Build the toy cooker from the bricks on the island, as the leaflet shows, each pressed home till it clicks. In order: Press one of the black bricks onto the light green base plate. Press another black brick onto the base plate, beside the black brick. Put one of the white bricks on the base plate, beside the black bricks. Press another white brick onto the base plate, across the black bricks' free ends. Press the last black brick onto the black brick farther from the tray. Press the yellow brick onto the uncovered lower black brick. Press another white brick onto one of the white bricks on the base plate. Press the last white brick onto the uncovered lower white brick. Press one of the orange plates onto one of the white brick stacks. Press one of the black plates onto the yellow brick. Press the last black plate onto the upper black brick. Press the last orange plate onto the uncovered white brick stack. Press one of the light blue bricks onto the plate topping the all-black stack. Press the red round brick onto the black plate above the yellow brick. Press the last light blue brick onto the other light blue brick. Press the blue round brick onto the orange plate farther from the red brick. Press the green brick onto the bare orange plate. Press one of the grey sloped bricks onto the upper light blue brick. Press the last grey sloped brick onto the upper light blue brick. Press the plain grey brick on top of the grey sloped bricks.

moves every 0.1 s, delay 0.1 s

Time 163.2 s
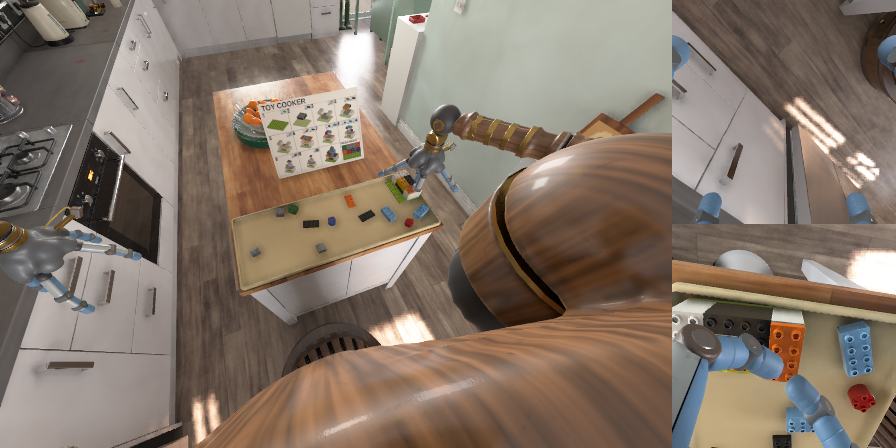C558 R580669402500600500470500405010t500486663i646500658m500516663r356500660e645579323 L328650305500600500591500542195t500610679i610500679m500390679r390500679e330535210

R500503499500506500500t500505500m500495500
R501502499500504500500t500505500m500495500
R501501499500503500500t500505500m500495500
Rt500500499m500499499
R500500499500501500500t500502498i496500503m500496497r501500500
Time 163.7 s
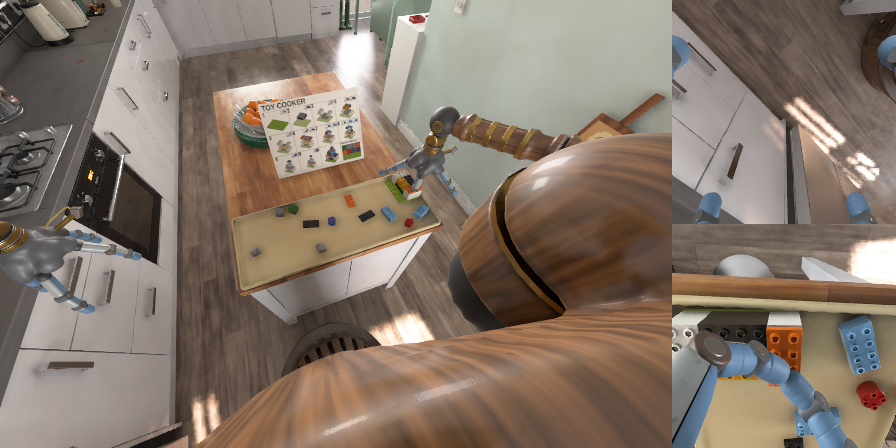C558 R580671402500600500461500408000t500493664i646500658m500510664r356500660e645580323 L328650305500600500591500542195t500610679i610500679m500390679r390500679e330535210

Rt500502498i494500505m500495497r503500502
Rt500503499i492500506r503500503
Ri492500506r501500501
Ri493500506r499500499
R500503499i494500504
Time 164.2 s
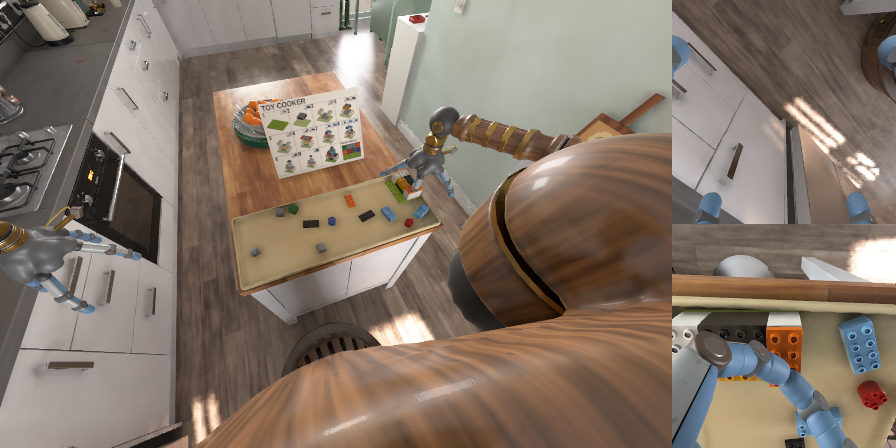C558 R580671402500600500461500408000t500493663i637500665m500508663r361500664e645581323 L328650305500600500591500542195t500610679i610500679m500390679r390500679e330535210

R500506499i496500503r501500500
R500507499t500502498i499500501m500497497r502500502
R500506499i499500500r504500503
R500506499r505500504
R500507499i500500499r502500501
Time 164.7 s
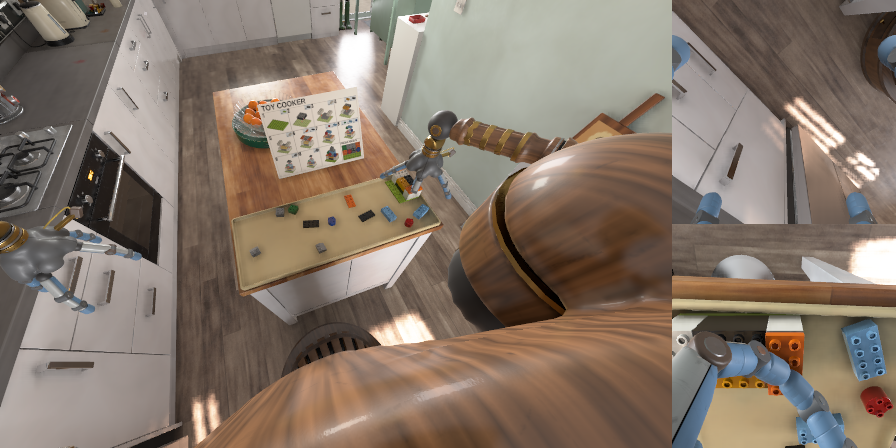C558 R580674402500600500461500408000t500493662i632500668m500508662r364500666e645582323 L328650305500600500591500542195t500610679i610500679m500390679r390500679e330535210

R501510498i501500500r501500500
R501512498i500500501
R501513499i499500501r502500501
R501512499
R501511499i500500499
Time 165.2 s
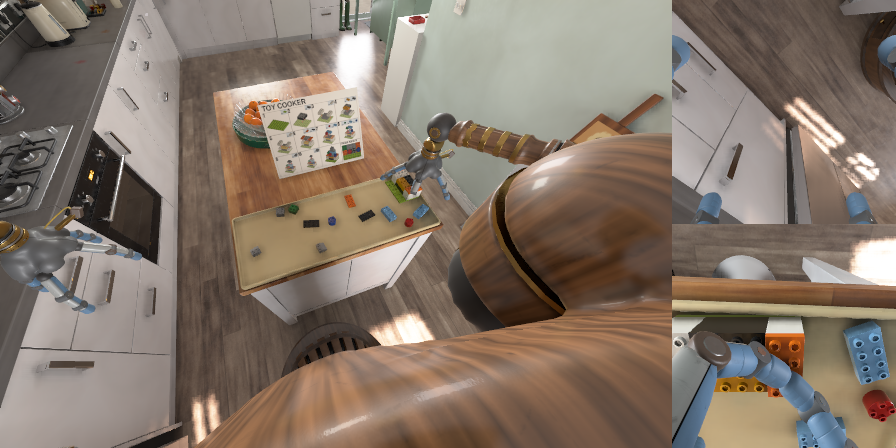C558 R580676403500600501461500408000t500494660i632500669m500508660r367500668e645583324 L328650305500600500591500542195t500610679i610500679m500390679r390500679e331536211

R501510499i500500499
R501506499
R501501499
R501494499
R501487498i500500501
R501478498
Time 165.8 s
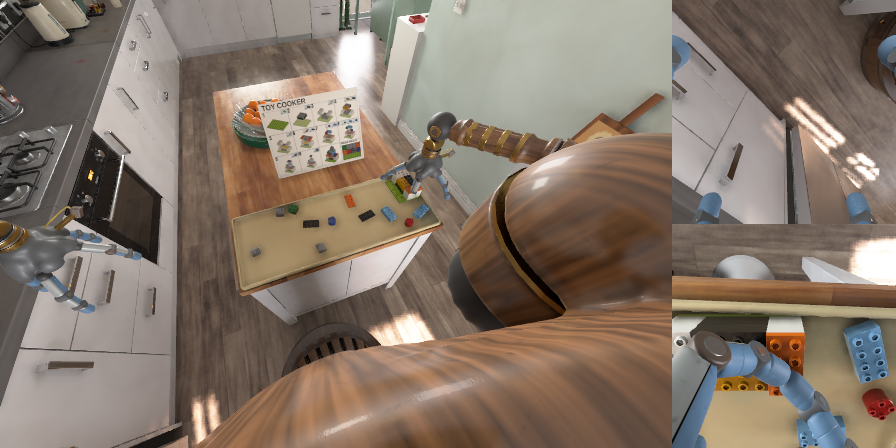C558 R580675403500600500461500408000t500493662i631500668m500509662r368500668e645582323 L328650305500600500591500542195t500610679i610500679m500390679r390500679e330535210

R500474498m500496498
R500482499
hold
hold
hold
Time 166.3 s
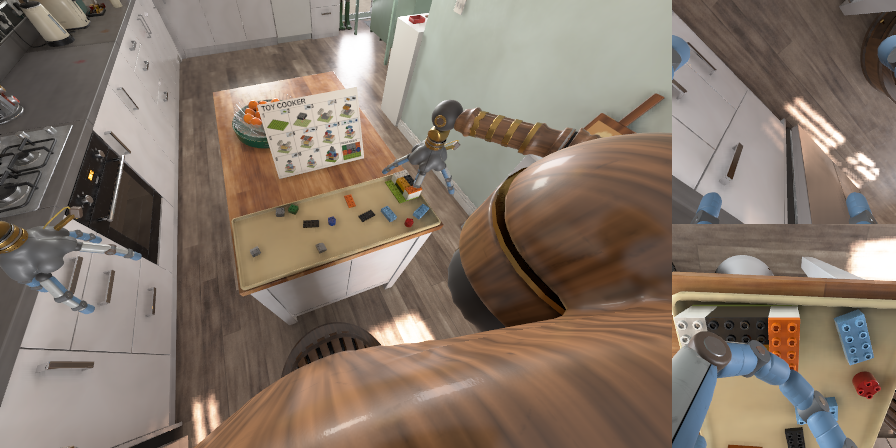C558 R580666402500600500461500408000t500493663i632500669m500509663r368500668e646577323 L328650305500600500591500542195t500610679i610500679m500390679r390500679e331535210

hold
hold
R496500496500498500500i501500499m500497498r499500500
R491500493500495500500t500499500i507500495m500500499r494500496e497505504
R484501490500491500500t500492500i513500490m500507500r488500491
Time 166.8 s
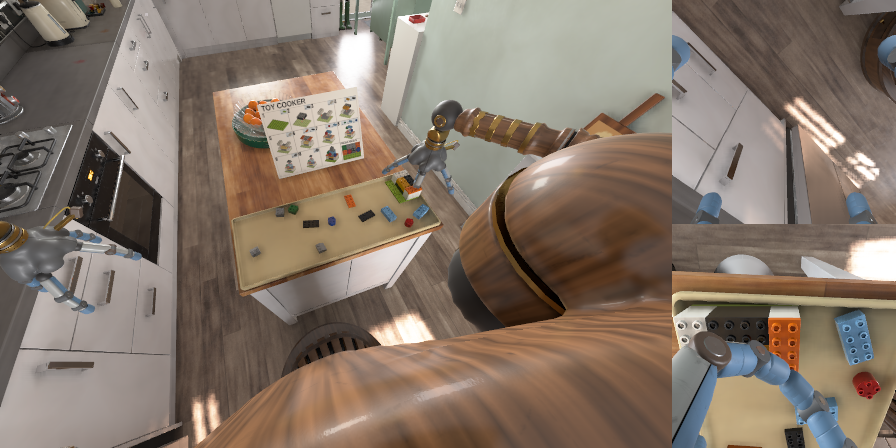C558 R579666402500600500462500408000t500493663i631500669m500509663r368500668e645577323 L328650305500600500591500542195t500610679i610500679m500390679r390500679e330535210

R477502487500487500500t500496500i513500490m500503500r488500490
R470503484500483500500t500492500m500508500
R464504480500481500500t500498500m500503500
R460504478500479500500t500493500i501500499m500508500
R459504477500478500500t500498500m500503500
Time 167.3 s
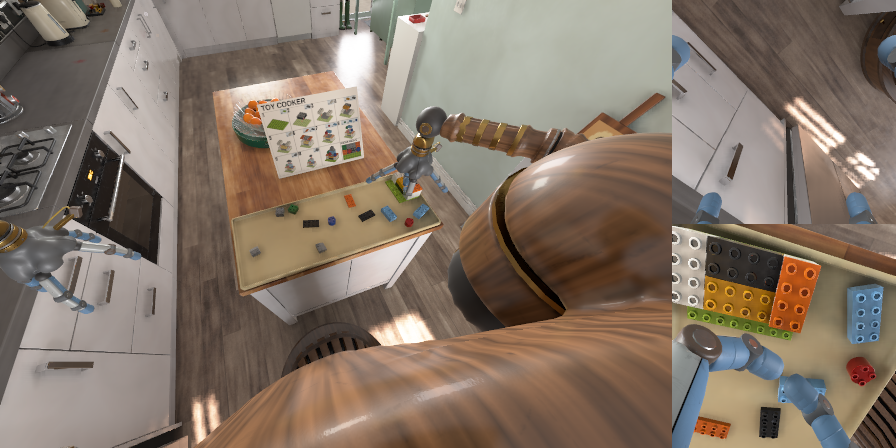C558 R565668395500600500488500401011t500485663i646500658m500515662r355500658e643578327 L328649305500600500591500542195t500610679i610500679m500390679r390500679e330535210

R458505477500477500500t500493500m500507500
R459505477500477501500t500492500m500507500
R461507478499478501500t500493500e482508521
R465510480499481500500m500504501e480511521
R470511483500484500500
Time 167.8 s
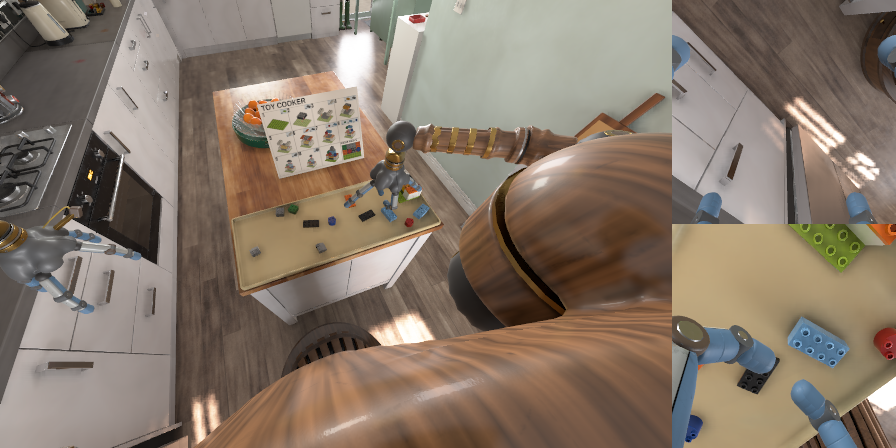C558 R543671383500600500530500405029t500475663i646500658m500524662r354500657e635579338 L328649305500600500591500542195t500610679i610500679m500390679r390500679e331535210

R477511487500487501500
R485509490500491501500
R491505494500495501500
R496502496
hold
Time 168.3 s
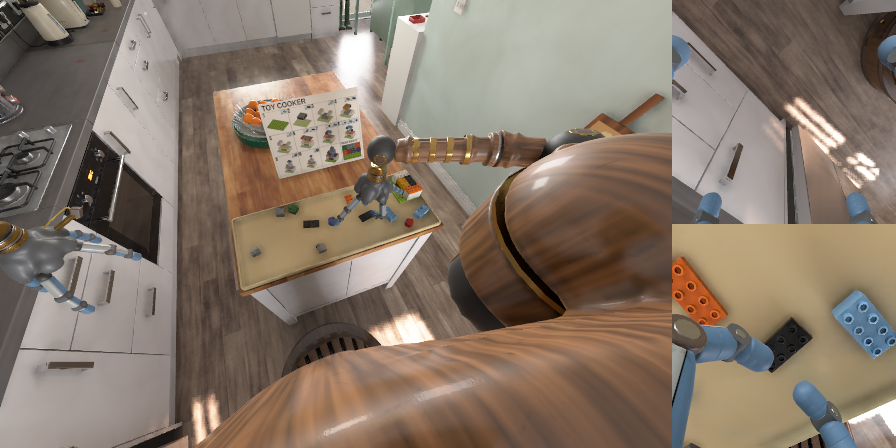C558 R531677377500600500550500414031t500474663i646500658m500525663r354500657e628583345 L328650305500600500591500542195t500610679i610500679m500390679r390500679e331535210

R501500499500500500500
R501499500
R501500500
R501507500
R501514500
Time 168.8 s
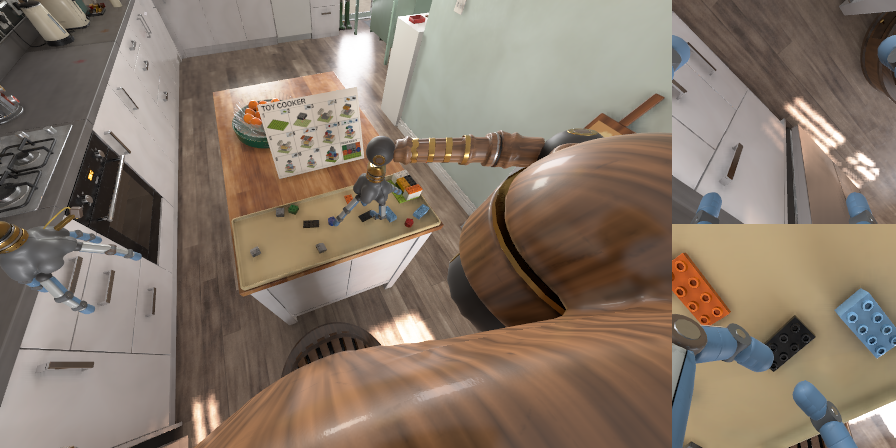C558 R531677377500600500551500414031t500474663i646500658m500525663r354500657e628583345 L328650305500600500591500542195t500610679i610500679m500390679r390500679e331535210

R501517500
R501517500
R500515500
R500511499
R501507499
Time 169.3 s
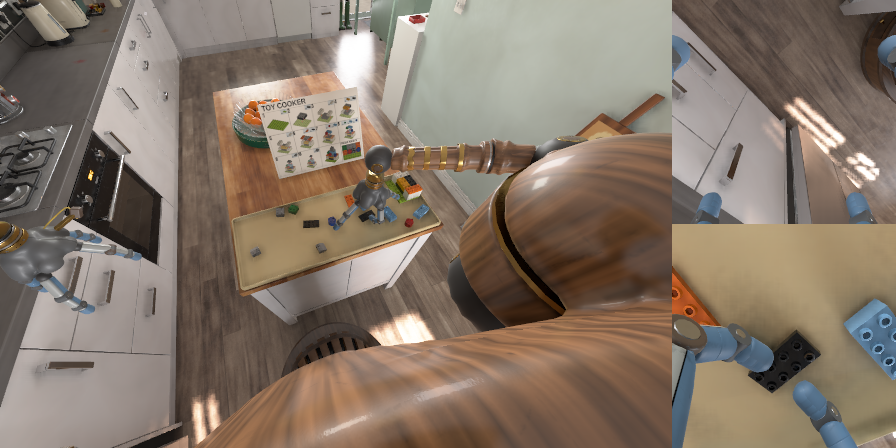C558 R531686377500600499550499414031t500474663i646500658m500525663r354500657e626588345 L328650305500600500591500542195t500610679i610500679m500390679r390500679e331535210

R501504499
hold
hold
Rt500503500m500497500
Rt500505500m500495500
Rm500495500
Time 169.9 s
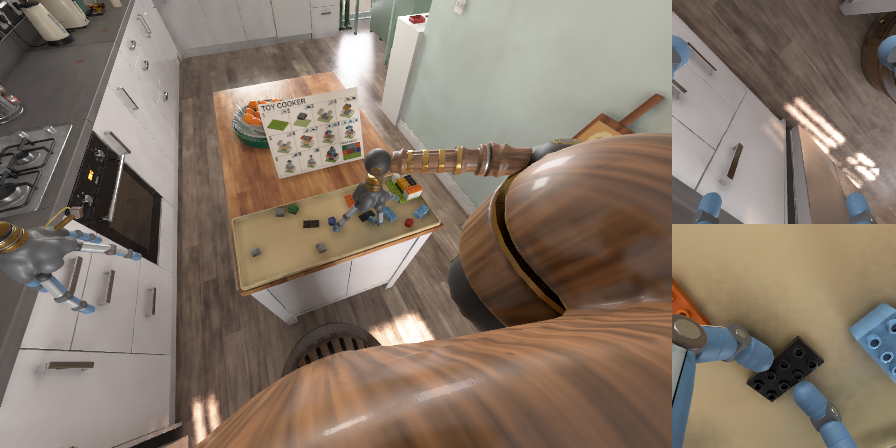C558 R531688377500600500550500414031t500475663i646500658m500525663r354500657e626589345 L328650305500600500591500542195t500610679i610500679m500390679r390500679e331535210

Rt500505500m500495500
Rt500501499m500498498
Rt500503497i496500503m500495496r504500504
Ri493500506m500494495r507500506
Rt500504497i492500506m500493496r508500506
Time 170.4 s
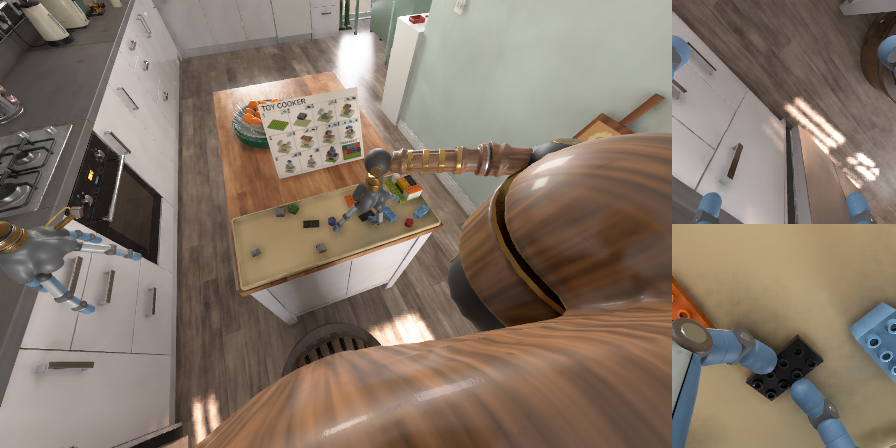C558 R531688377500600500550500414025t500478663i645500658m500522663r355500658e626589345 L328650305500600500591500542195t500610679i610500679m500390679r390500679e331535210

Ri492500506r508500506
Ri492500506r508500506
Ri492500505r508500505
R501499500i492500505r508500505
R501494500i492500505r508500505
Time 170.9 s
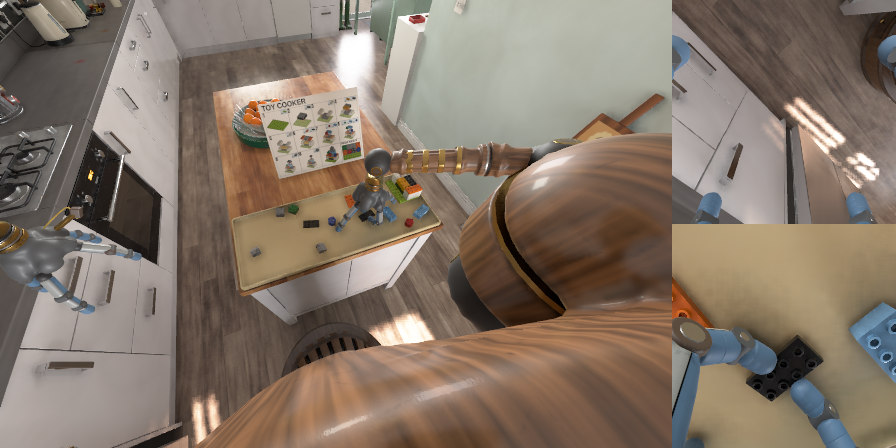C558 R531688377500600500550500414025t500478663i633500667m500522663r367500667e626589345 L328650305500600500591500542195t500610679i610500679m500390679r390500679e331535210

R501487499i492500505r507500504
R503478501500498500500i493500504r507500504
R507472505500493500500
R518475515500483500500i497500502r504500502
R528481524500473500500e512474494
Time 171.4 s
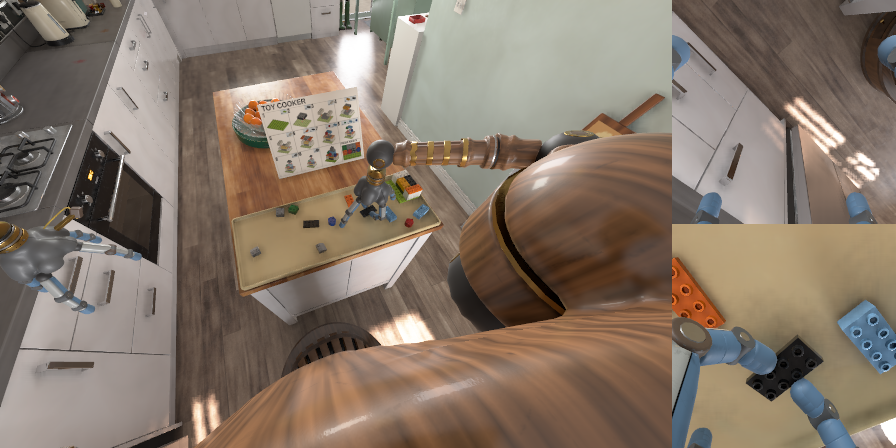C558 R532679378500600500555500416025t500478663i623500673m500522663r377500673e628583345 L328650305500600500591500542195t500610679i610500679m500390679r390500679e331535210

R533484529500468501500
R534486529500466501500
R535488529500466500500
R534490529500467500500
R533494529501467500500
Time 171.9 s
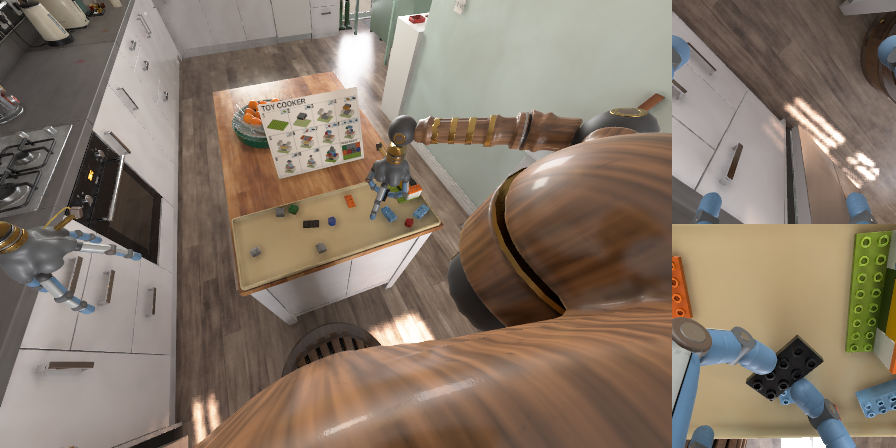C558 R549671393500600500592500460025t500478663i622500675m500522663r379500674e634569341 L328650305500600500591500542195t500610679i610500679m500390679r390500679e330535210

R532498529501467500500e503494497
R530501526501470500500e501498499
R527502522500474500500e499501501
R522503518500478499500e499503501
R517506514501483499500e499504501
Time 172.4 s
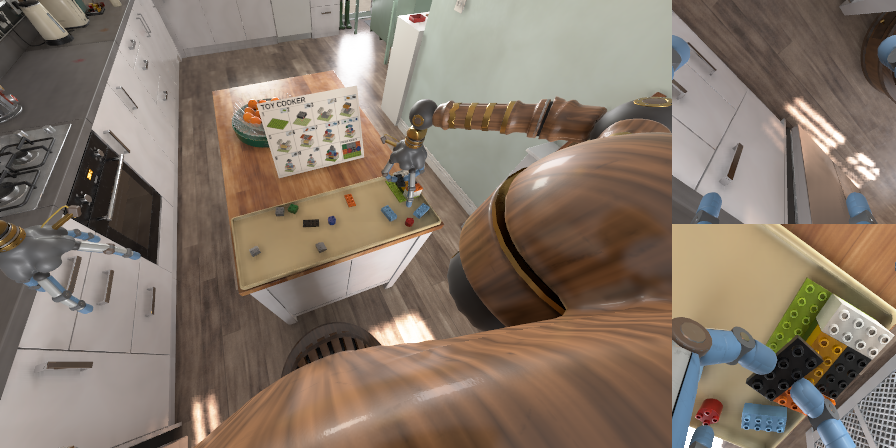C558 R566669408499600499599501517025t500478663i621500675m500522663r379500674e636564339 L328649305500600500591500542195t500610679i610500679m500390679r390500679e331535209

R512507509501488500500e498504502
R508505506501492500500
R504502502500496500500
hold
hold
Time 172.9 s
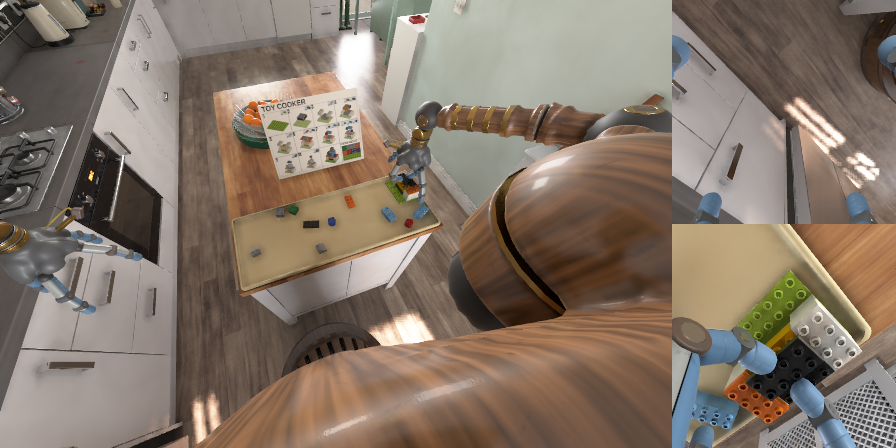C558 R572674413499600500593501538025t500478663i621500675m500522663r379500674e636567339 L328651305500600500591500542195t500610679i610500679m500390679r390500679e330536210

R500503497501500499500
R500507496
R500505496501500499500
R500501497
R501500498
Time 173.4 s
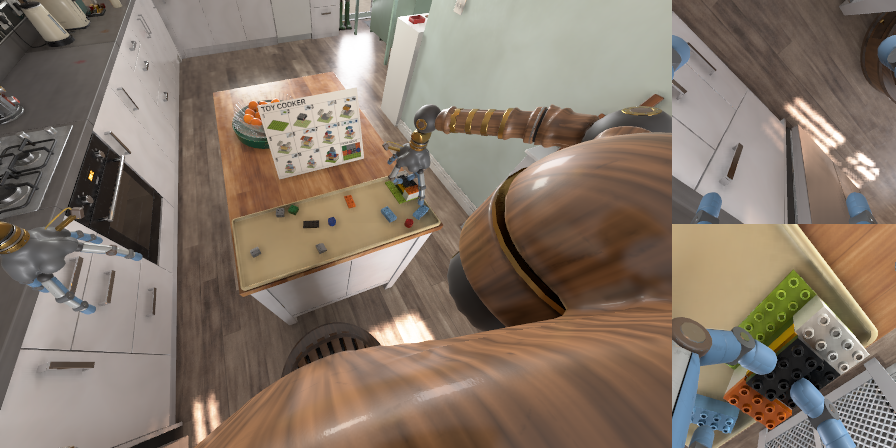C558 R572676412501600500593499538025t500478663i621500675m500522663r379500674e636568339 L328650305500600500591500542195t500610679i610500679m500390679r390500679e330536210

R501501498
hold
hold
R500498499
R500497499
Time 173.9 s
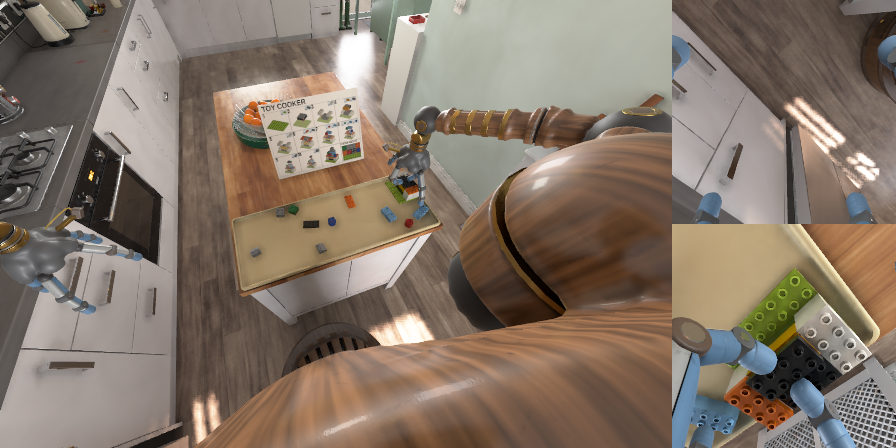C558 R572676412501600501593499538025t500478663i621500675m500522664r379500674e636568339 L328650305500600500591500542195t500610679i610500679m500390679r390500679e330536210

R499498500500500501500
hold
R500501499
R501501498
R500501498
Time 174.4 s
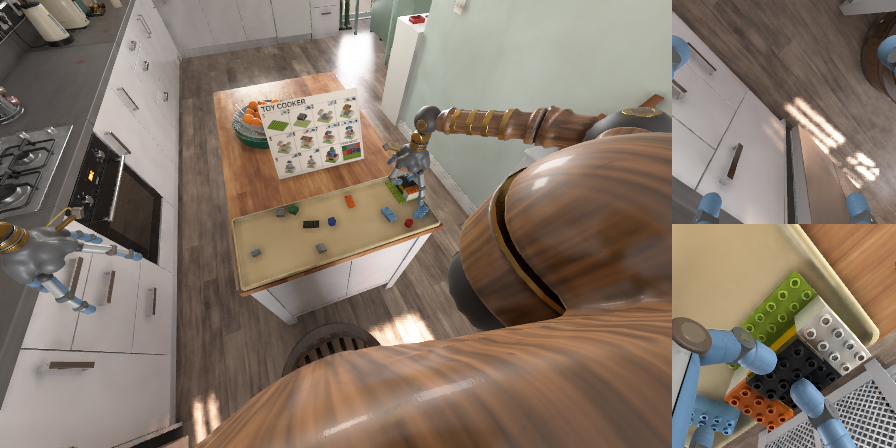C558 R571676412500600500593500538025t500478663i621500675m500522663r379500674e636568338 L328650305500600500591500542195t500610679i610500679m500390679r390500679e330536210

hold
R500500499
R502500499
R501500499
hold
hold
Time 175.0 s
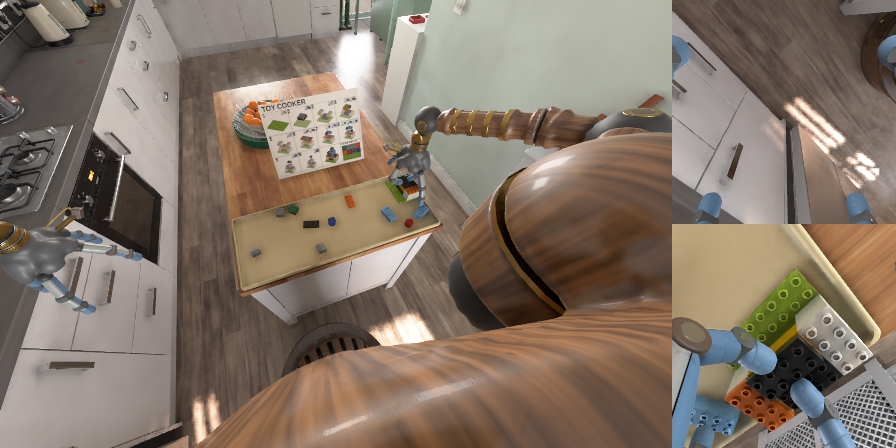C558 R572676412500600501593500538025t500478663i621500675m500522663r379500674e636568338 L328650305500600500591500542195t500610679i610500679m500390679r390500679e330536210

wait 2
Rt500502499m500497498
Rt500499500m500499500
Rm500501500
Rt500498500m500502500
Rt500497500m500503500
R500499499t500497500m500504500
Rt500495500i510500494m500506500r490500494
Ri516500490r486500491
Ri516500489r485500491
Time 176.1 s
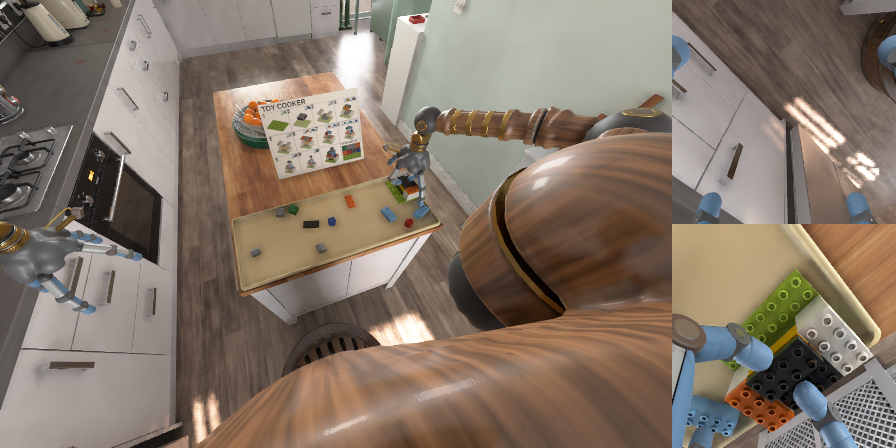C558 R572676412500600500593500538035t500473663i626500672m500527663r375500672e636568338 L328650305500600500591500542195t500610679i610500679m500390679r390500679e330536210

Ri515500489r489500493
Ri510500492r492500494
Ri507500494r492500494
Rr493500495
R500498499i502500498
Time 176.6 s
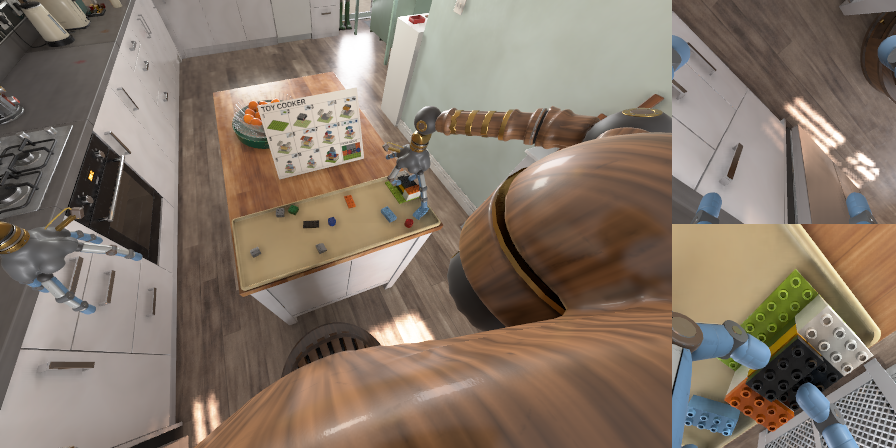C558 R572676412500600500593500538039t500471663i644500659m500529663r358500660e636568338 L328650305500600500591500542195t500610679i610500679m500390679r390500679e330536210

R500497499r498500498
R500497499
R500497499
hold
Rr497500497
